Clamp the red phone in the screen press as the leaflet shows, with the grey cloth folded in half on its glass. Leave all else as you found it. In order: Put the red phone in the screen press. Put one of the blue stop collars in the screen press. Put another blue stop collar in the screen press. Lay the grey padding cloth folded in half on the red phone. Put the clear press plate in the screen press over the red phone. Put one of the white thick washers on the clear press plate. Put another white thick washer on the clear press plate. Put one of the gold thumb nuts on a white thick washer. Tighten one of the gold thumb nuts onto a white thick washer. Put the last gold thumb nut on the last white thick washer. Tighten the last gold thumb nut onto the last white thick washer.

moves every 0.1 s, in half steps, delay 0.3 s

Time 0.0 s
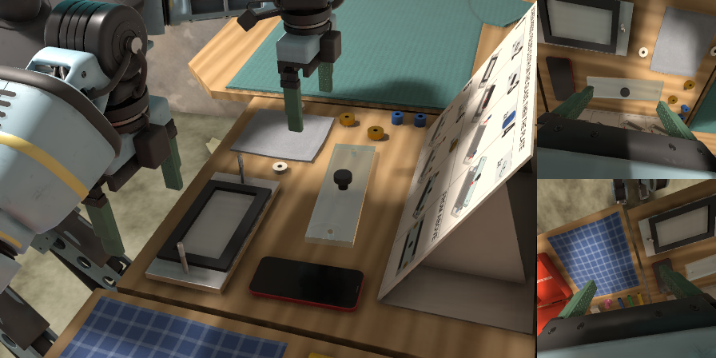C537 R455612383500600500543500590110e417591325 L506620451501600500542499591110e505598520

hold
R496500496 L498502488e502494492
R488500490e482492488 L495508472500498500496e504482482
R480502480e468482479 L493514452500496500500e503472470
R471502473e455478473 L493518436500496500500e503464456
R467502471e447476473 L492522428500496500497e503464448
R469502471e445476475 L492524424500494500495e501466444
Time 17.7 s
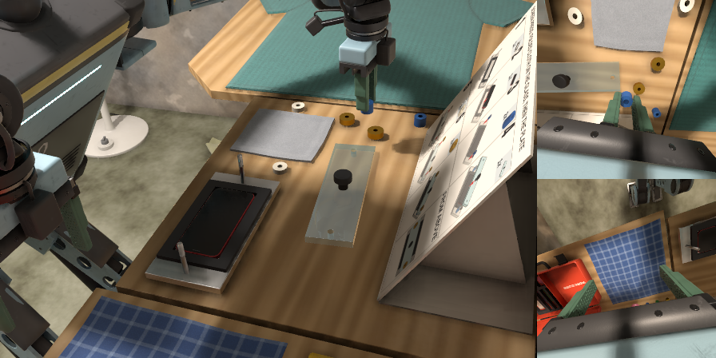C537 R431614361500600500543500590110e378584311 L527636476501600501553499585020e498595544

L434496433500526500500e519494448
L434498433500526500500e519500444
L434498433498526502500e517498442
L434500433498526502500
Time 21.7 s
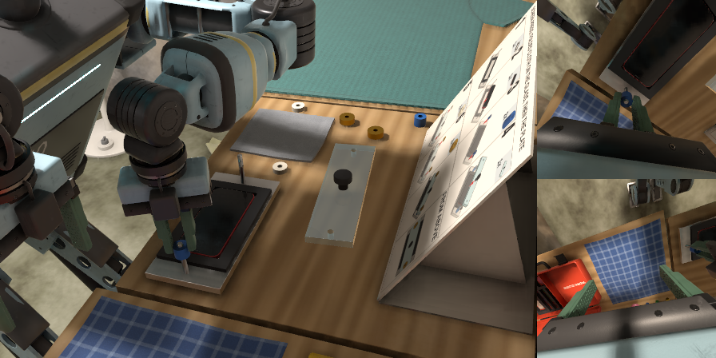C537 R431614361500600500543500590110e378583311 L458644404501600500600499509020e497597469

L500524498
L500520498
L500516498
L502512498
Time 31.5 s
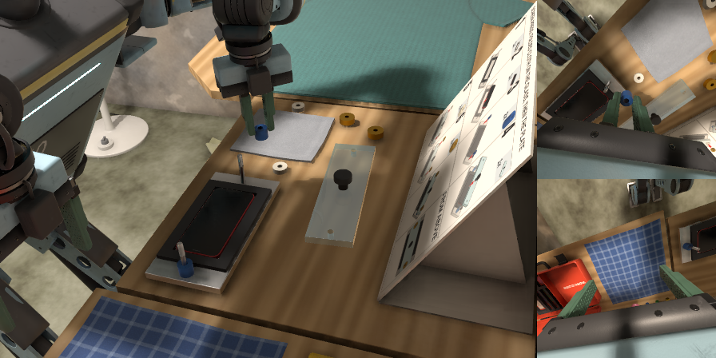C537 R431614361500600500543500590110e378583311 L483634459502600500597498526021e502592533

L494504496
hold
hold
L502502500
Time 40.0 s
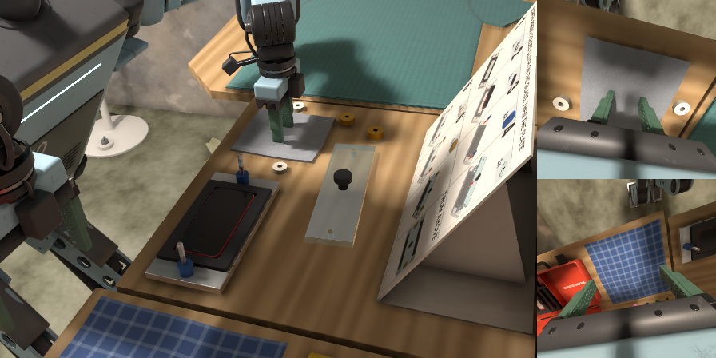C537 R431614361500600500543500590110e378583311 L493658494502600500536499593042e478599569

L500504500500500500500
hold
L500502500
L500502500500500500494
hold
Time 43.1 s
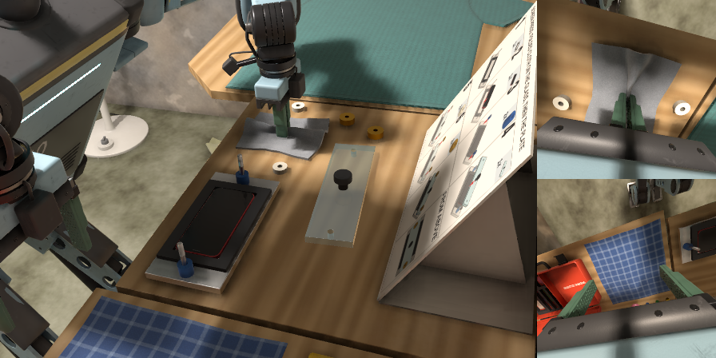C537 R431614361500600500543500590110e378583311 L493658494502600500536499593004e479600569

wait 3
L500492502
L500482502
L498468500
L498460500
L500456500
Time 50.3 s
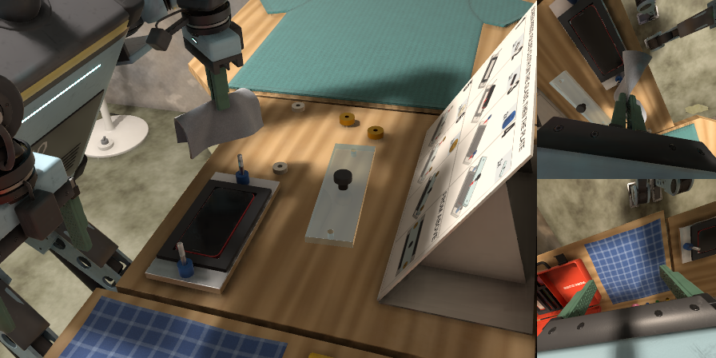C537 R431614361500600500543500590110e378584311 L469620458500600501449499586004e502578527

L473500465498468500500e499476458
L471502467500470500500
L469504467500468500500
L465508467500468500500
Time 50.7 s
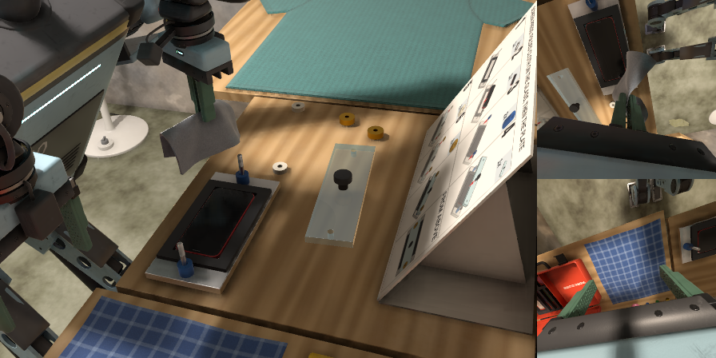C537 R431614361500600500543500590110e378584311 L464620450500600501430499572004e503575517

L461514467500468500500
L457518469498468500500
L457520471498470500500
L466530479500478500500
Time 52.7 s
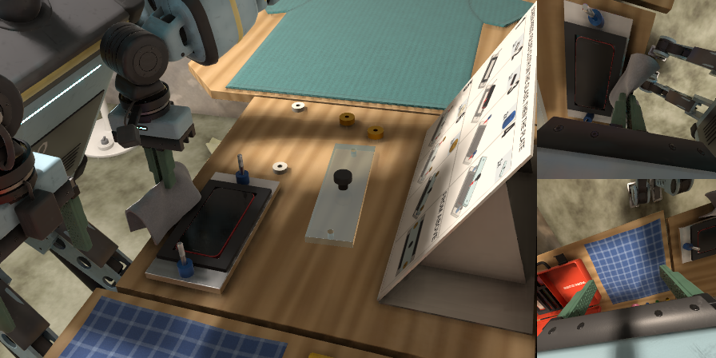C537 R431614361500600500543500590110e378584311 L447640436500600501406500534004e502575490

L500498500508500522500
L500498500511498526500
L498500500511498526500
L498498500509500526500
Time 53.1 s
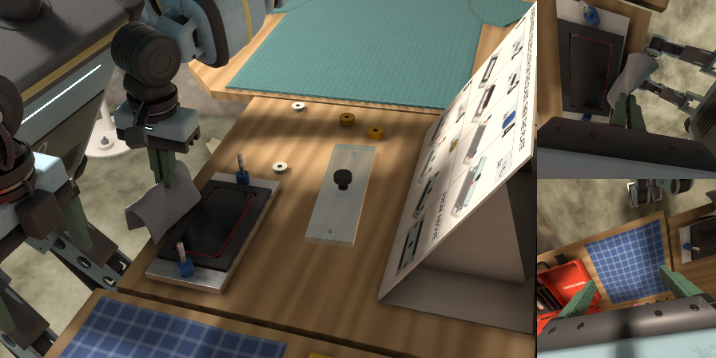C537 R431614361500600500543500590110e378584311 L447639436488599506407487534004e504579493

L500498500509500526500
L502500500511500526500
L504502498511500526500
L506506498511500526500
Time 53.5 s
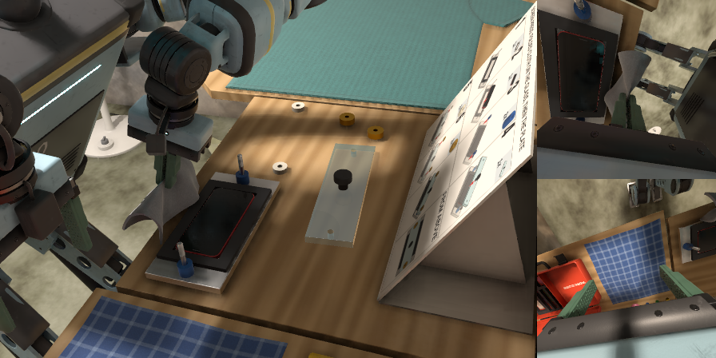C537 R431614361500600500543500590110e378584311 L447639436471595511411469532004e505584495

L510510498509500526500
L510512496509500526500
L510510496509500524500e500526500
L512508498508502518500
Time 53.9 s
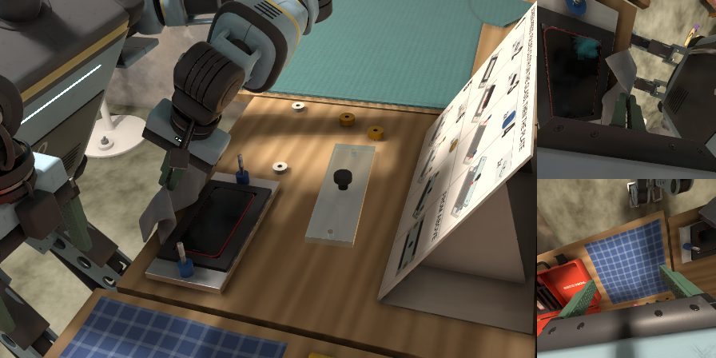C537 R431614361500600500543500590110e378584311 L448639436454587518418450529004e506591496

L516508496504500512500
L516508494502500508500
L516508494502500506500
L514506494502500504500
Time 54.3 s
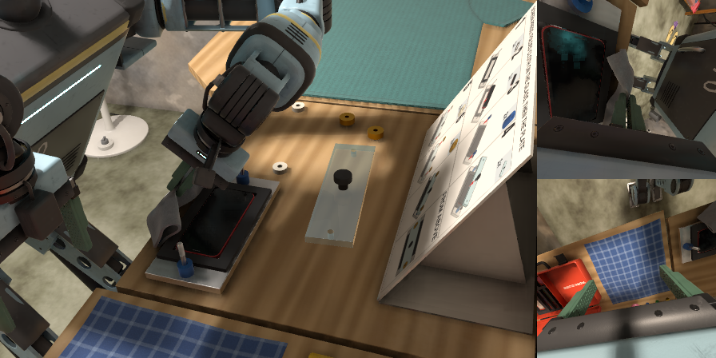C537 R431614361500600500543500590110e378584311 L451641435441577523427437526004e506597497

L510504496502500504500
L506502498
hold
hold
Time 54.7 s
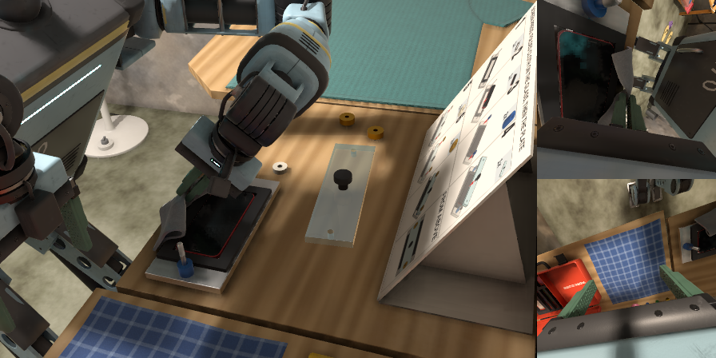C537 R431614361500600500543500590110e378584311 L454643434438575524430433525004e506600496

hold
L502502498
L508506498
L514508496502500502500
L516510494
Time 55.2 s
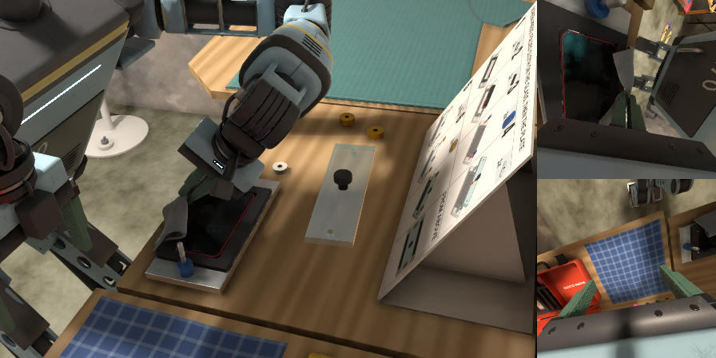C537 R431614361500600500543500590110e378584311 L455643433437574524430433525004e506600496

L518512494500500502500
L520512494500500502500
L520510494
L518508492
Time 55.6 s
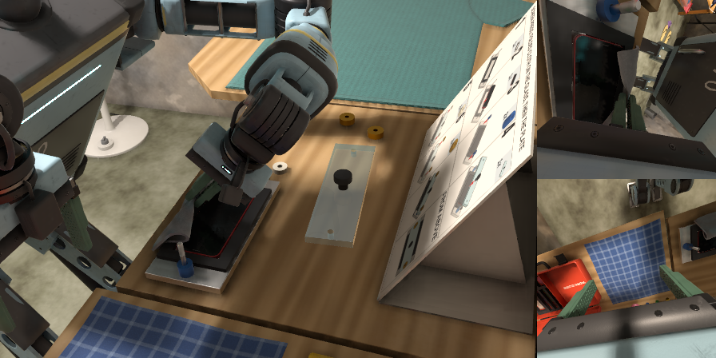C537 R431614361500600500543500590110e378584311 L458645432437573525431432525004e505601495

L518508492
L520508494
L522508494
L520506492
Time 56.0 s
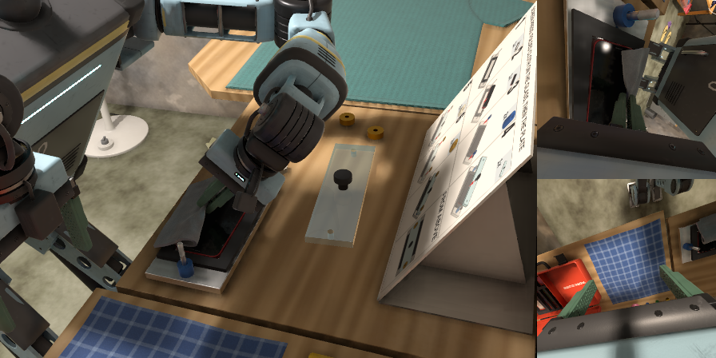C537 R431614361500600500543500590110e378584311 L462647431436573525431432525004e505602494

L516504494
L510504496
hold
hold
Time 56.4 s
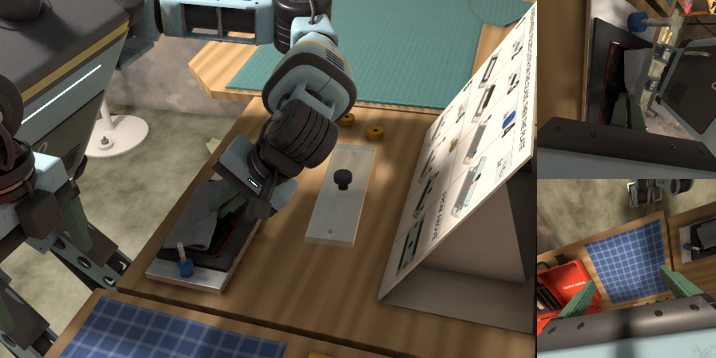C537 R431614361500600500543500590110e378584311 L466648429436573525431432525004e505603493

hold
L502500500500502502500
L504500498500506502500
L504500498502508502500
L504500498502510502500
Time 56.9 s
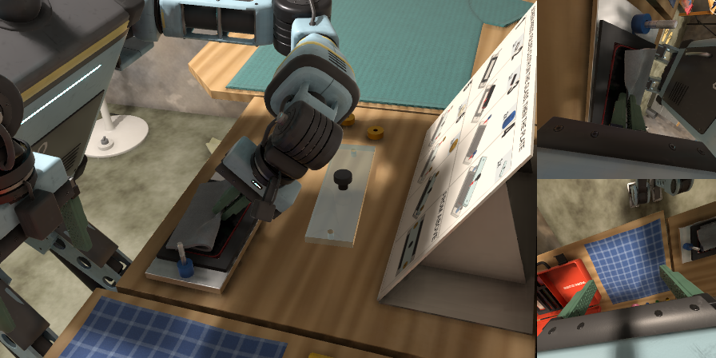C537 R431614361500600500543500590110e378584311 L467649429436573525432431525004e505603492

L506502496502510502500
L506502496500510502500
L506502498500510504500
L506502498502510504500
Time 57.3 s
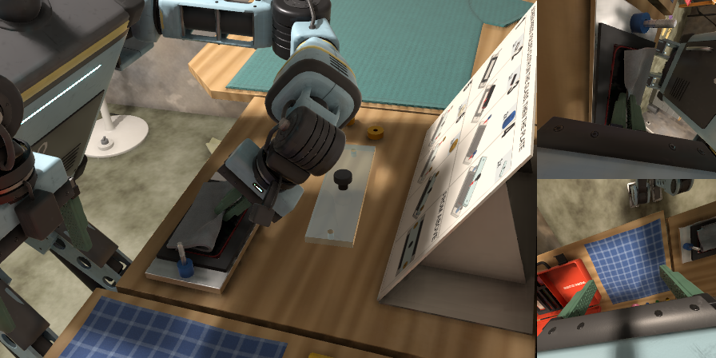C537 R431614361500600500543500590110e378584311 L468649428437572530434430529004e504604489

L504502498502508502500
L502500498500506500500
L502500500
L502500500500502500500
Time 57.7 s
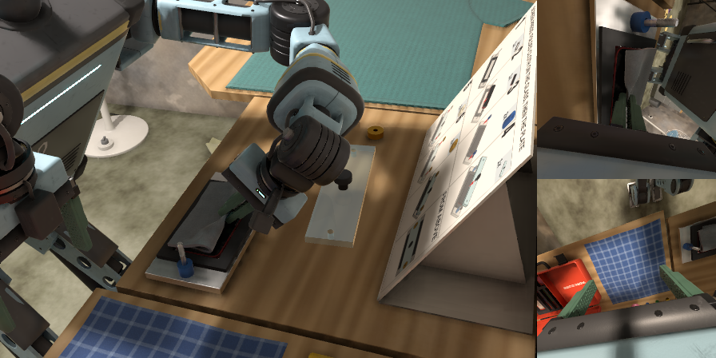C537 R431614361500600500543500590110e378584311 L469649428438570535438429533004e503604486

hold
hold
hold
L502500498
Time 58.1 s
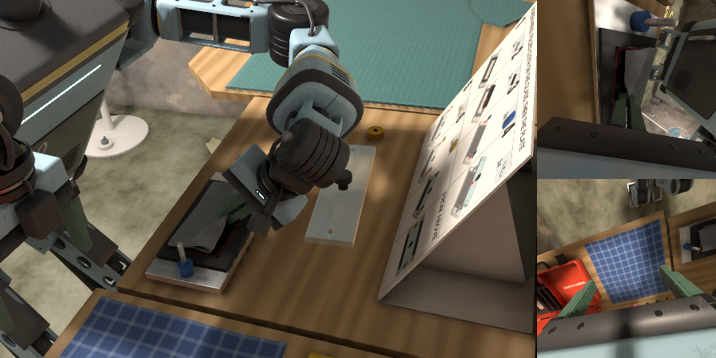C537 R431614361500600500543500590110e378584311 L470649428439570536438429534004e503604485

L504500496500498502500
L504500494500496502500
L504500496500496500500
L504500496
L504500496500498500500
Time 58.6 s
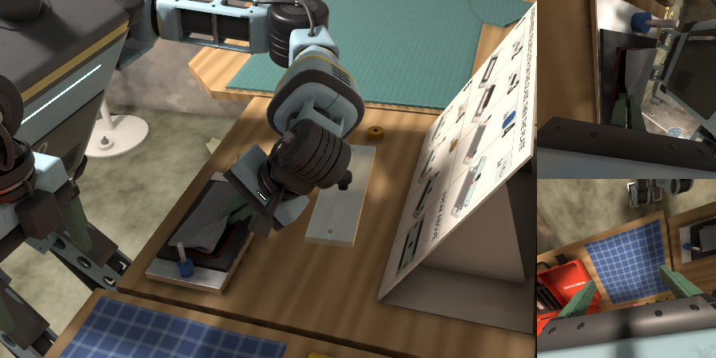C537 R431614361500600500543500590110e378584311 L470649427438570536438429533004e503604485

hold
hold
hold
L500500500500500500514
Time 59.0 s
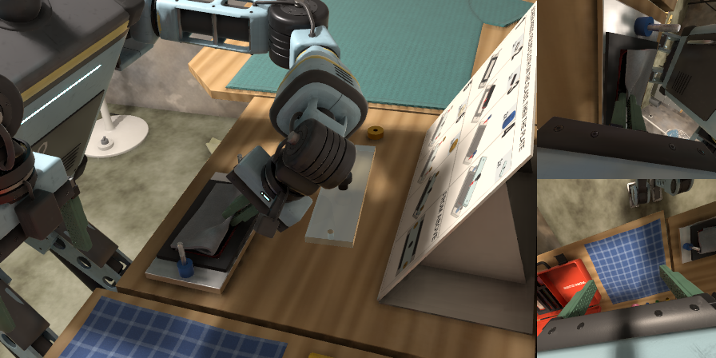C537 R431614361500600500543500590110e378584311 L471649426438570534437429532004e503604485

L500498500500500500507
hold
hold
L500500500500500500507
L500498500
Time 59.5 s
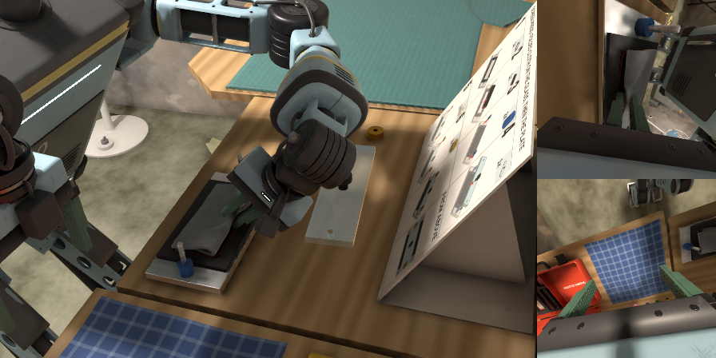C537 R431614361500600500543500590110e378584311 L471649426438570534437429532011e503604485

L504496500500500500511
L508492498e500488498
L512490494500500500507
L516488492
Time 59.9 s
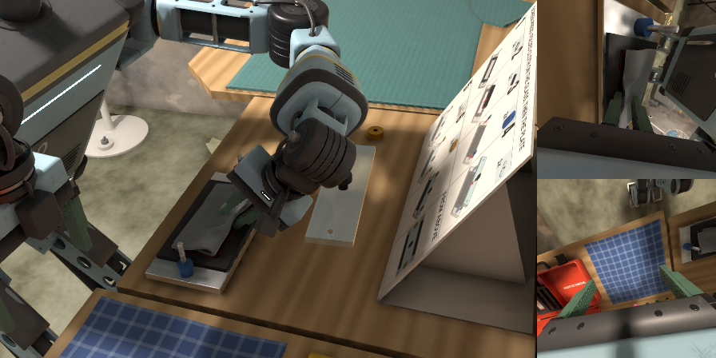C537 R431614361500600500543500590110e378584311 L471649426438570534437429532023e503604485

L520486490500500500504
L524480489e498472488
L526474489496502496506e500458488
L528468491492508488500e500452490
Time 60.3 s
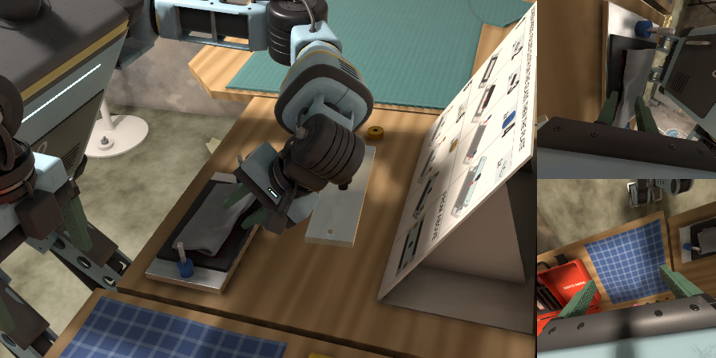C537 R431614361500600500543500590110e378584311 L474647425437570534437429532034e503602483

L524474493494510486500e498460492
L512486498e498476496
hold
hold
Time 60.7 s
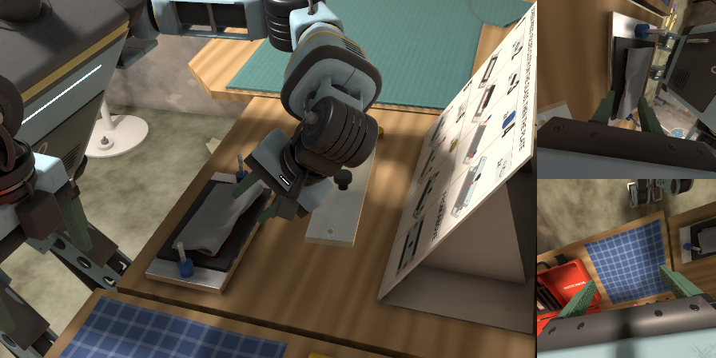C537 R431614361500600500543500590110e378584311 L480641423443575534435433537040e502595481

hold
L500500500498500498500
L500500500498502498505
L500498502496506496500
L498496506494514494500
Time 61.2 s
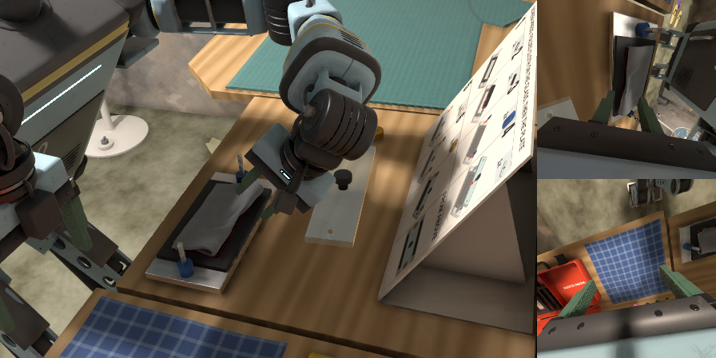C537 R431614361500600500543500590110e378584311 L481640423444576534434435538040e502592481

L496492508488522490500
L496490510486528486504
L496490512484528486500
L496490512484528486504
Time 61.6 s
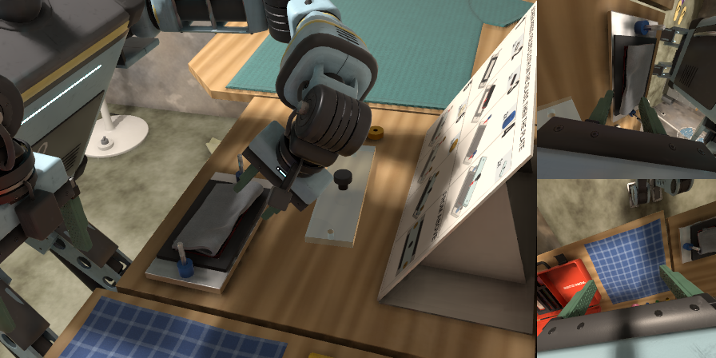C537 R431614361500600500543500590110e378584311 L481640423448578534434438543045e502591481

L496490510484530484500
L496490510484530484503
L496490510484530486500
L496490510484530486504
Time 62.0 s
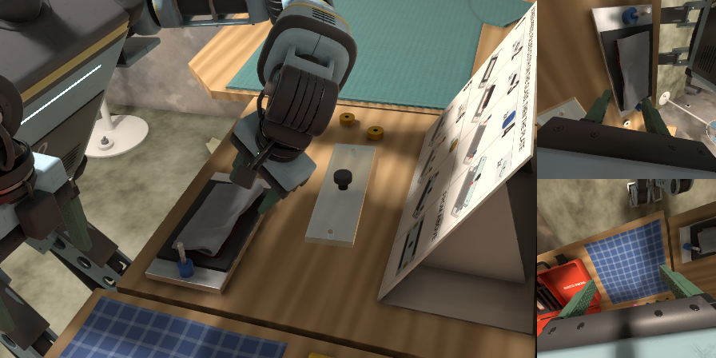C537 R431614361500600500543500590110e378584311 L480638426464587534440451563053e503587485

L496492508486530486500
L496492508486530488503e500482514
L496494508488532494500e500484514
L496496510492534500503e502498512
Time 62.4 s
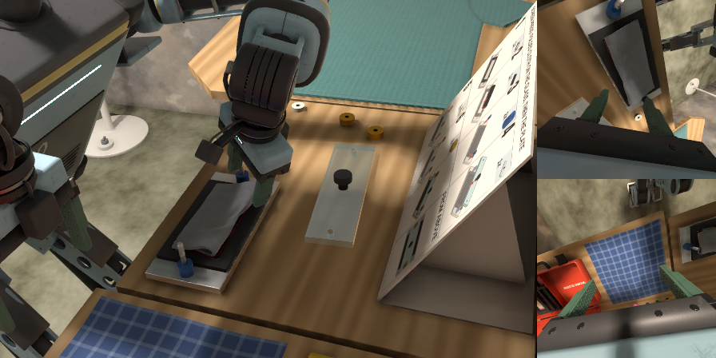C537 R431614361500600500543500590110e378584311 L479636428482594529452466581060e504583488

L498500510494534502500e504508512
L498500508494534502503e504506512
L496500508494536502500e502502512
L496500508494536502503e502500510
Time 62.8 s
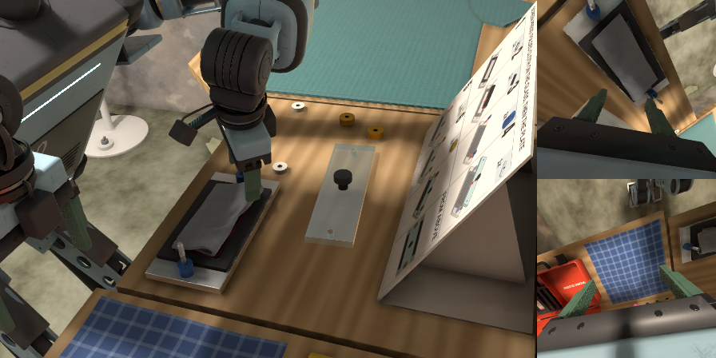C537 R431614361500600500543500590110e378584311 L478635430493597523471476593066e504580492

L498498508494536502500
L498498508492536502500
L498500508492536502500
L498500508494534502506
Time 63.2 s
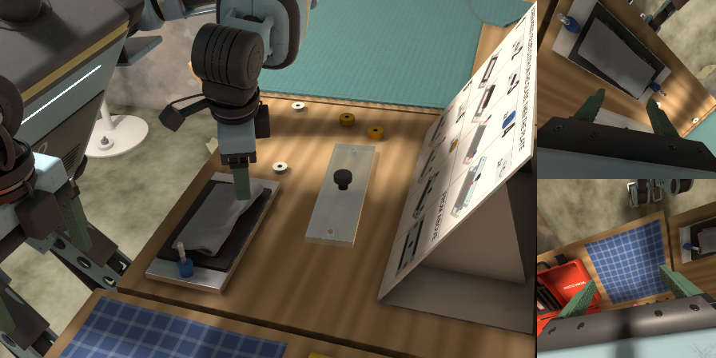C537 R431614361500600500543500590110e378584311 L478635433498598519501481598072e505581495

L498500508494534502500
L496500508494536502500
L496500508492536502500
L496500510492536502505
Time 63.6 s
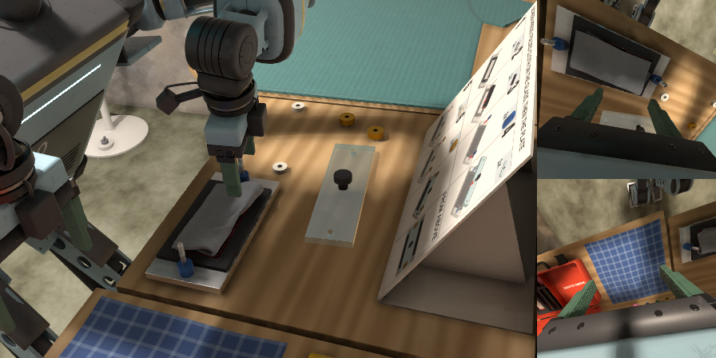C537 R431614361500600500543500590110e378584311 L478635434501599514527486595078e505583498

L496498510494536502500
L496498508494534502503
L496500506494534502500e500500516
L496500508494536502503
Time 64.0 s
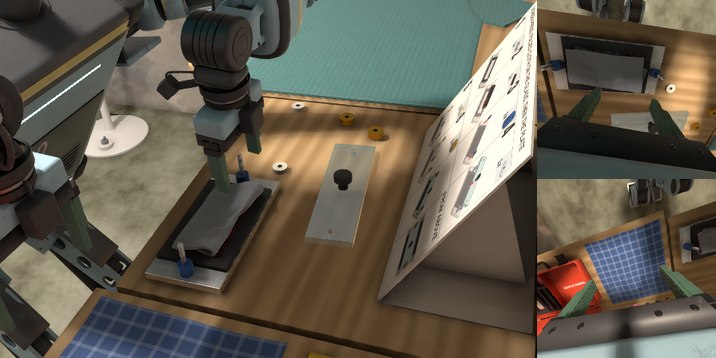C537 R431614361500600500543500590110e378584311 L477635436502600508552492585083e506585502

L496500508492536502500
L496500508494536502500
L498500508496536502500
L498502506498536502505
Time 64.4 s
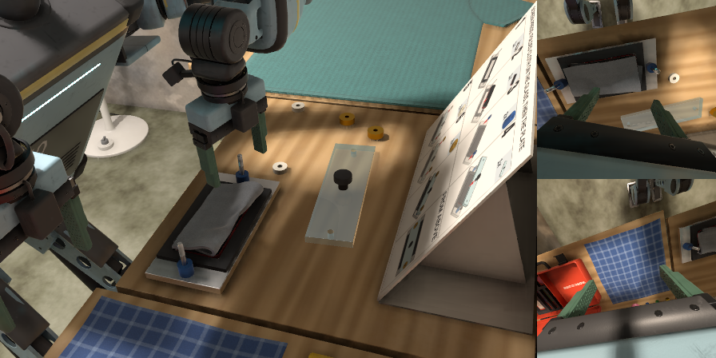C537 R431614361500600500543500590110e378583311 L477634438502600504571496571089e506585505

L496504506500536500500
L496504508500536500500
L496502506500536500500
L498502506500536500504
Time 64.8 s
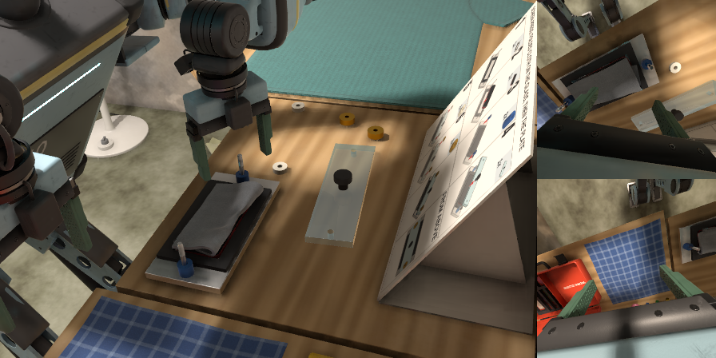C537 R431614361500600500543500590110e378583311 L476635439501600499589499546094e506588509

L496504506500536500500e500498506
L496504508500536500500
L496502506500536500500
L498502506500536500505
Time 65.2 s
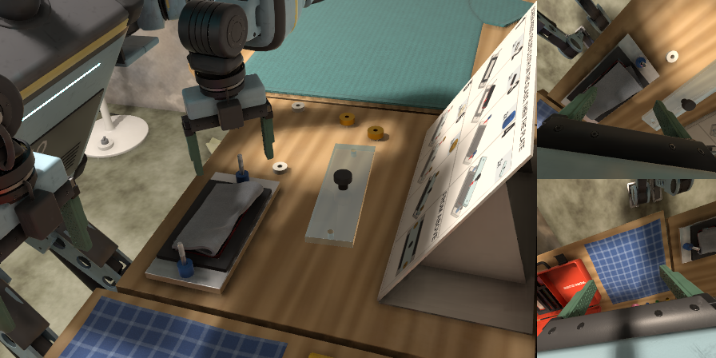C537 R431614361500600500543500590110e378583311 L476635440501600499597499523098e506589510

L498502506500536500500
L496506506500534500500
L498522506502530500500
L500536504502524500500
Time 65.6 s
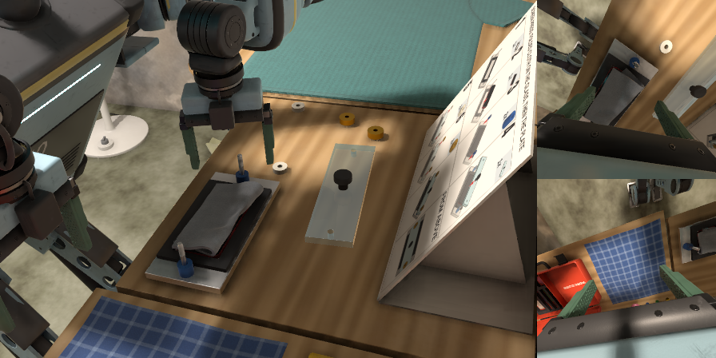C537 R431614361500600500543500590110e378584311 L475636441501600499600499496103e506589511

L500540502500516500500
L500536500500510500500
L500522500
hold
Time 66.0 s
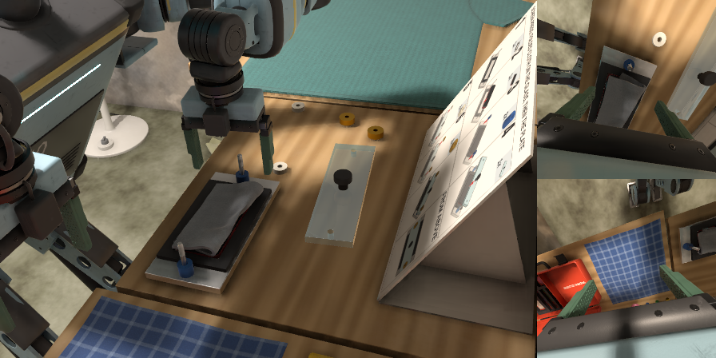C537 R431614361500600500543500590110e378584311 L475640442500600499596499474103e506593511

hold
hold
L500504500
L500510500
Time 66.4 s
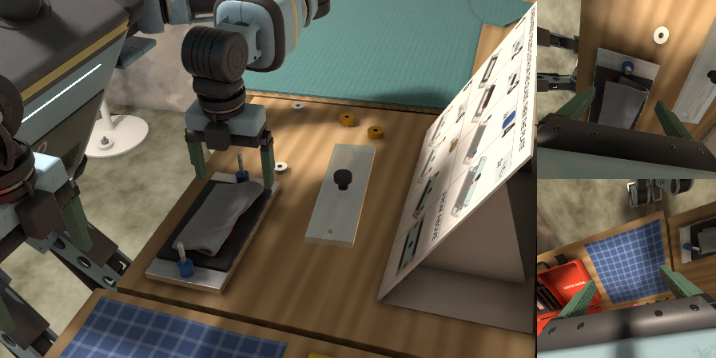C537 R431614361500600500543500590110e378584311 L475645442500600500595499469103e506596512

L502518500500502500500
L504522500498502500503
L502524502
L500522502500502500496e500506504
L500518500
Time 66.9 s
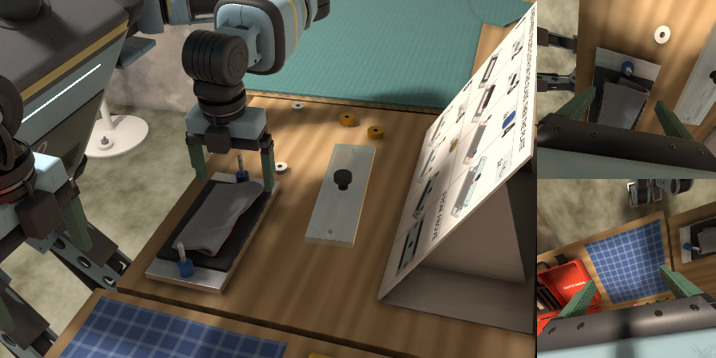C537 R431614361500600500543500590110e378584311 L475648442500600499595499469103e506598512

L502512500500500500493
L500506502500500500500
L496502502500500500495
L494500502
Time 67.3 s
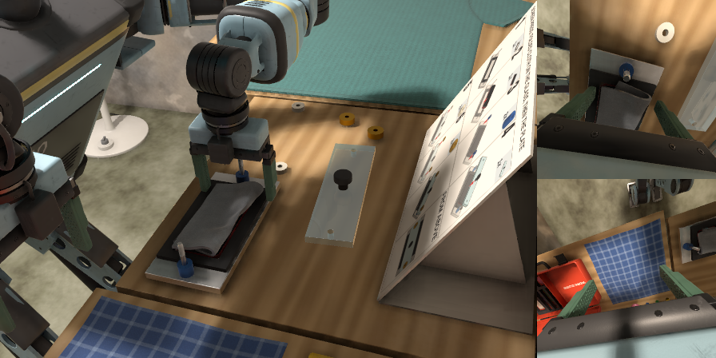C537 R431614361500600500543500590110e378584311 L475652442500600499595499468102e506599513

L494500502500500500495
L494500502
L494500502500500500496
L494500502
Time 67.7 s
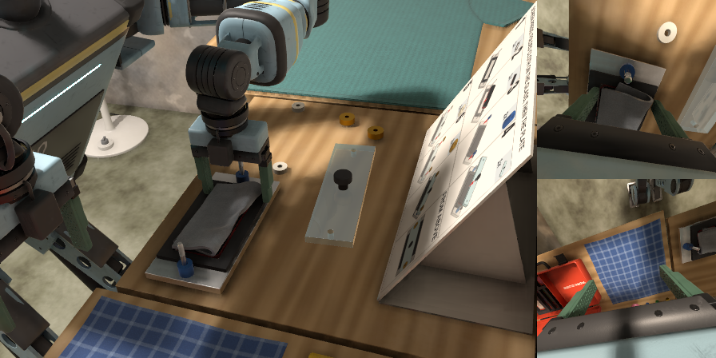C537 R431614361500600500543500590110e378584311 L475653443500600499595499468087e506600513

L496502502500500500496
L496502502
L496500502500500500494
L496498500
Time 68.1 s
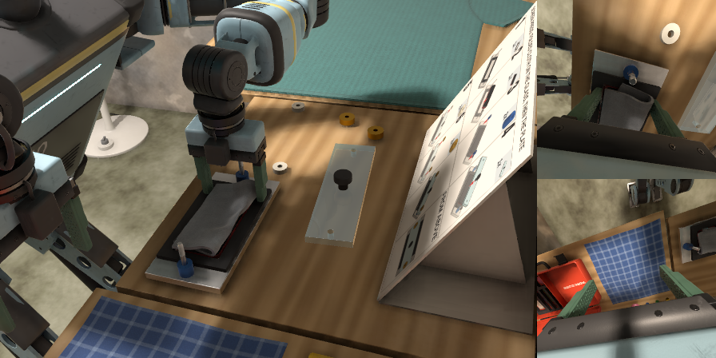C537 R431614361500600500543500590110e378584311 L473653443500600499595499468083e506600513

L496500500500500500497
L496500500
L494500502500500500496
hold
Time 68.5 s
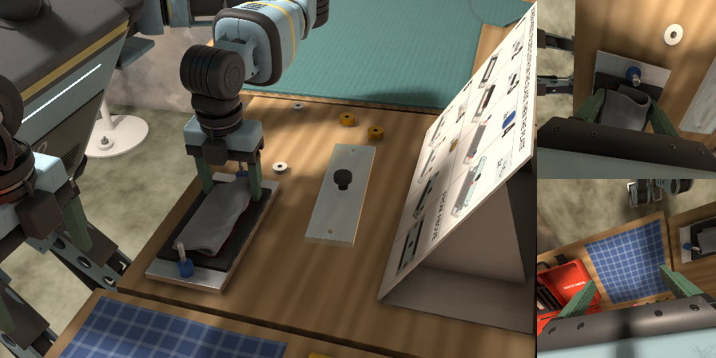C537 R431614361500600500543500590110e378584311 L473653443500600499595499468073e506600513

L496500502500500500497
L496500502
L496500500
hold
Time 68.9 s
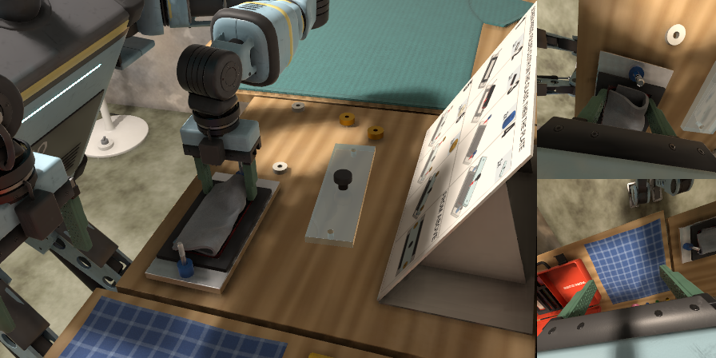C537 R431614361500600500543500590110e378584311 L472653444501600499595499468063e506600512

hold
hold
L498500502500500500495
L498500502500500500490
